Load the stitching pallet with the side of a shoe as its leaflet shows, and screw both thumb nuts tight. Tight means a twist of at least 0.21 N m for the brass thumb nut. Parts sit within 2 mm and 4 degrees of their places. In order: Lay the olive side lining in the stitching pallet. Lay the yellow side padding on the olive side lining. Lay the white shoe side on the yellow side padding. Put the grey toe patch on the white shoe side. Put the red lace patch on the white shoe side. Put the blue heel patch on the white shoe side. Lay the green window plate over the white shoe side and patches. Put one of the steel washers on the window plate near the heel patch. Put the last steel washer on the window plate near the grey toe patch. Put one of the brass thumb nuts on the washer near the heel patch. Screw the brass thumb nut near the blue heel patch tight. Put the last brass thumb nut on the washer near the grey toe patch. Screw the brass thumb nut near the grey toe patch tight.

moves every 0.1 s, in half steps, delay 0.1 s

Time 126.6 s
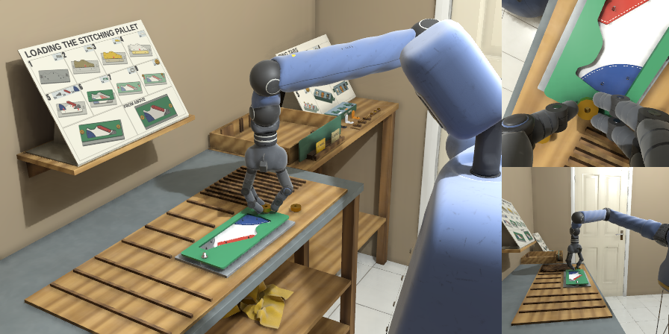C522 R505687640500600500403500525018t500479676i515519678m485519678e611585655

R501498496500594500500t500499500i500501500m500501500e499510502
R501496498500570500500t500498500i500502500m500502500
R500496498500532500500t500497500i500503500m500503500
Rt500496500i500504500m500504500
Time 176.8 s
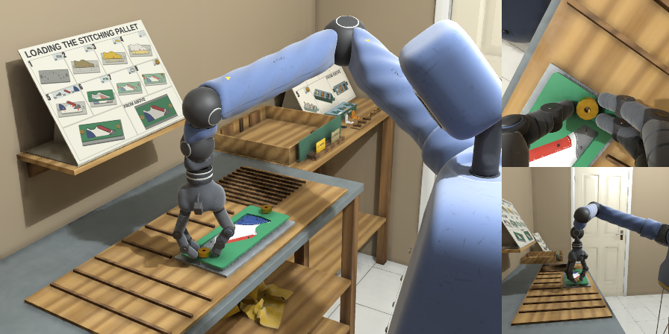C522 R466688584500600500400500499031t500473676i515526678m485526678e556578641

R500496498500408500500
R500498500500408500500e501488496
R500498500500406500500
R500496498500406500500e500486494
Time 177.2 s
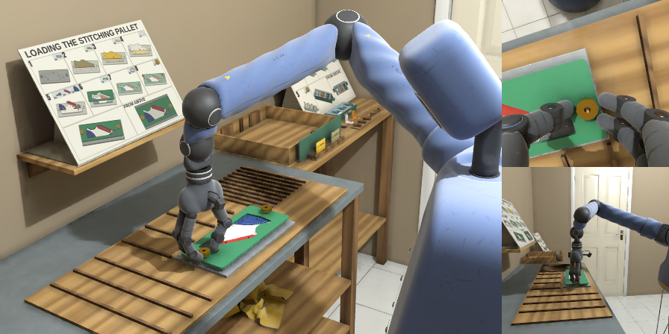C522 R466688585500600500425500434032t500472677i515526678m485527678e556575639

R498498499500408502500
R498498499500408502500e500486494
R500496498500408500500
R499496496500408500500e498484492
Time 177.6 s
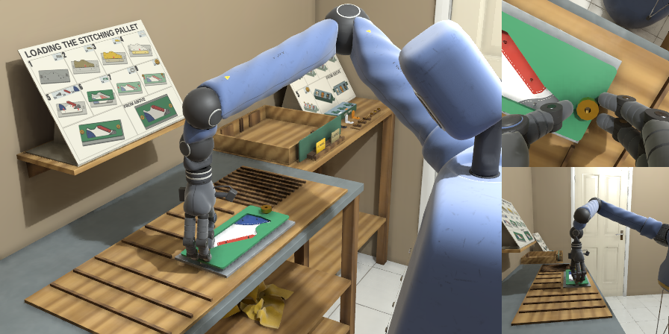C522 R466688585500600500488500401032t500472677i515526678m485527678e556571638

R500498498500408500500
R500496498500408502500
R499498496500408502500e500484490
R499498496500408500500
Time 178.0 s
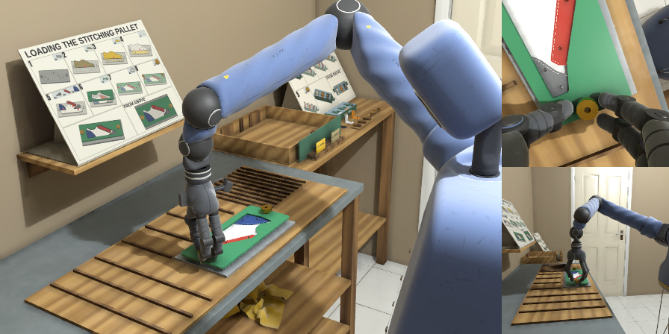C522 R465688585500600500555500417032t500472677i515526678m485527678e556567636

R499496494500406500500
R499496496500404502500e497482488
R499496496500404502500
R501496496500402500500
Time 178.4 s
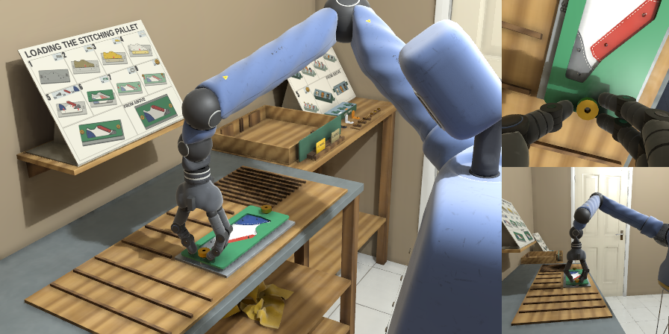C522 R465688585500600500597500475032t500472677i515526678m485527678e555562633

R501498496500404500500e499480486
R501498496500404500500
R501496496500404502500
R501496496500404502500e501482489
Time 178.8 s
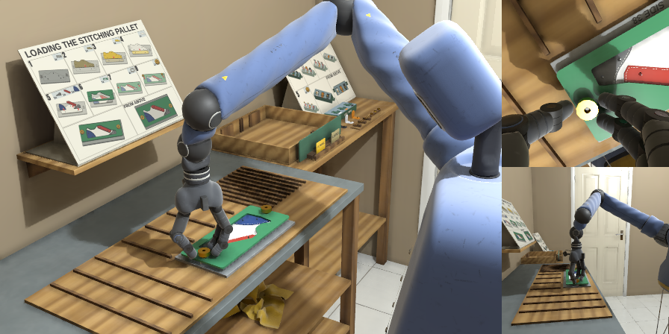C522 R465688584500600500588500547032t500472677i515526678m485527678e555557629

R503498497500404500500
R503498497500404500500e499480486
R501496498500404500500
R501496496500402500500t500505500i500496500m500496500
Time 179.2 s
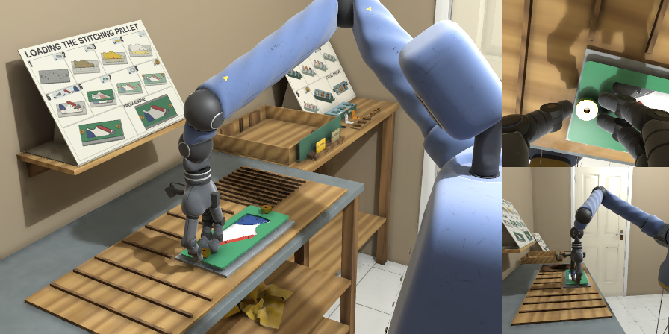C522 R465688584500600500533500594032t500472677i515526678m485527678e555552626

R501496498500402500500e500478484
R504496499500410500500t500505500i500496500
R503496497500430500500t500505500i500496500m500496500e503512512
R501498498500458502500t500499500i500496500
